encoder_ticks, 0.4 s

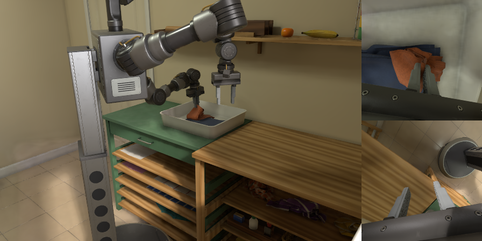R joints 121 43 -117 127 -73 15 93, 433 -290 332, 0 0 -100, -98 22 0, 48. L joints 30 5 23 82 -21 -107 -84, 582 406 99, 10 1 -100, 98 16 10, 7. Torso joints 848. Base. Camera -150 -1420 704, 30 89 -34, 94 -33 -4
3425,2537,719,3494,1219,2215,3111,48,2390,2104,2314,2978,1812,832,1088,7,848,0,0,2048

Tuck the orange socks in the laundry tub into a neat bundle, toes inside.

3425,2537,719,3494,1219,2215,3112,48,2416,2125,2294,2914,1821,846,1106,8,848,0,0,2048
